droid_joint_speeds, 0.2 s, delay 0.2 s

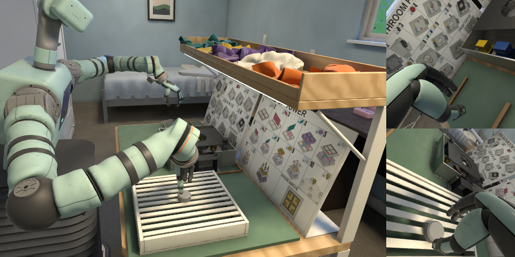R joints 20 76 7 107 130 -91 -12, 461 -365 105, 0 0 -100, 50 87 0, 44, tips 12 11 105, 18 68 105, 4 68 106. L joints 73 78 -48 116 91 -81 67, 554 230 146, 0 0 -100, -97 26 0, 26, tips 12 -20 104, 18 -58 105, 4 -58 105. Torso joints 156. Base. Camera 297 -978 521, 27 89 -37, 96 -27 4

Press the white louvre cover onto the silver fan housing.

[-0.03, -0.10, -0.05, -0.01, -0.12, 0.04, -0.06, 0.45, 0.000, 0.000, 0.000, 0.000, 0.000, 0.000, 0.000, 0.000, 0.000, 0.00, 0.00, 0.00, 0.00, 0.00, 0.00, 0.00, 0.68, 0.000, 0.000, 0.000, 0.000, 0.000, 0.000, 0.000, 0.000, 0.000, 0.000, 0.000, 0.000, 0.00]
